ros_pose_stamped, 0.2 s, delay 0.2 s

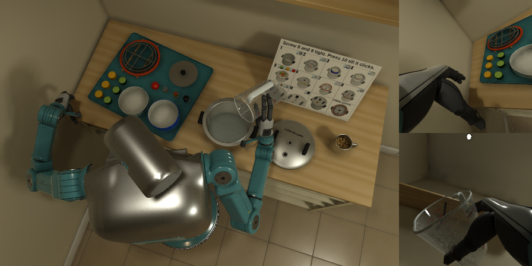R 312 -430 297, 99 3 17, -16 -13 98, 96, tips 17 -15 122, 21 104 124, 4 102 125. L 418 350 202, 0 1 -100, -99 -17 0, 96, tips 15 12 123, 21 -106 124, 4 -106 125. Base. Camera -137 -198 1395, 30 1 -95, -11 -99 -5
right_pose: {position: {x: 0.3123, y: -0.4304, z: 0.2966}, orientation: {x: 0.477, y: 0.435, z: 0.581, w: 0.496}}
right_gripper: {position: 0.0960}
right_thumb: {thumb_x: 0.0172, thumb_y: -0.0150, thumb_z: 0.1219}
right_index: {index_x: 0.0208, index_y: 0.1038, index_z: 0.1237}
right_middle: {middle_x: 0.0038, middle_y: 0.1019, middle_z: 0.1253}
left_pose: {position: {x: 0.4180, y: 0.3496, z: 0.2022}, orientation: {x: -0.765, y: 0.644, z: 0.004, w: 0.004}}
left_gripper: {position: 0.0960}
left_thumb: {thumb_x: 0.0152, thumb_y: 0.0120, thumb_z: 0.1231}
left_index: {index_x: 0.0212, index_y: -0.1056, index_z: 0.1242}
left_middle: {middle_x: 0.0041, middle_y: -0.1062, middle_z: 0.1253}
base: {forward: 0.0000, left: 0.0000, turn_left: 0.000}

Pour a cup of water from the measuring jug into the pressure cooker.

right_pose: {position: {x: 0.3189, y: -0.4433, z: 0.2751}, orientation: {x: 0.547, y: 0.410, z: 0.586, w: 0.435}}
right_gripper: {position: 0.0883}
right_thumb: {thumb_x: 0.0165, thumb_y: 0.0266, thumb_z: 0.1258}
right_index: {index_x: 0.0205, index_y: 0.0704, index_z: 0.1261}
right_middle: {middle_x: 0.0045, middle_y: 0.0755, middle_z: 0.1235}
left_pose: {position: {x: 0.4181, y: 0.3498, z: 0.2020}, orientation: {x: -0.765, y: 0.644, z: 0.004, w: 0.004}}
